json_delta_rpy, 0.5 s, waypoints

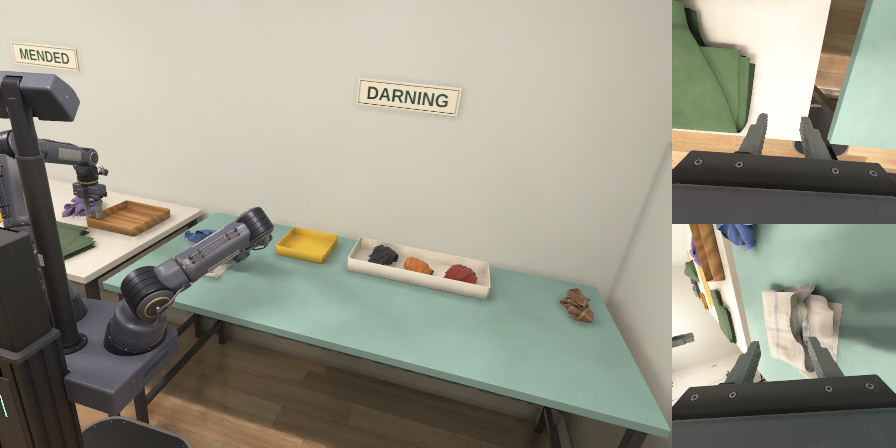R 561 -111 59, 0 82 -57, 0 -57 -82, 59. L 463 362 182, 0 0 -100, 0 -100 0, 40. Base. Camera -740 -907 861, 89 23 -40, 28 -96 8

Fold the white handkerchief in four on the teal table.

{"right": {"position": {"x": -0.1, "y": -33.7, "z": 19.3}, "rotation": {"roll": -7.0, "pitch": 0.1, "yaw": -0.1}}, "left": {"position": {"x": 0.1, "y": -0.1, "z": 0.0}}}
